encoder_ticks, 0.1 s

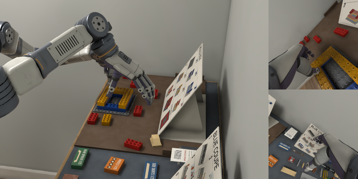R joints 106 26 -86 90 -109 85 -116, 622 -65 1224, 0 0 -100, 100 0 0, 96, tips 15 -12 123, 21 106 124, 4 106 125, -13 107 122, -28 104 102. L joints 0 52 9 108 17 -102 76, 434 560 947, 1 0 -100, -22 -98 0, 28, tips 16 -17 125, 15 -76 126, 6 -43 74, -10 -40 66, -21 -39 60. Torso joints 764. Base. Camera 788 -1029 1742, -14 88 -45, 99 17 2
3257,2348,1070,3073,813,3013,728,96,15,-12,123,21,106,124,4,106,125,-13,107,122,-28,104,102,2043,2634,2155,3278,2236,890,2917,28,16,-17,125,15,-76,126,6,-43,74,-10,-40,66,-21,-39,60,764,0,0,2048

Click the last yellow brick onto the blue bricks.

3256,2348,1070,3074,812,3012,728,96,15,-12,123,21,106,124,4,106,125,-13,107,122,-28,104,102,2009,2649,2154,3337,2269,925,2878,27,15,-18,125,15,-76,126,6,-43,74,-10,-40,66,-22,-39,59,764,0,0,2048
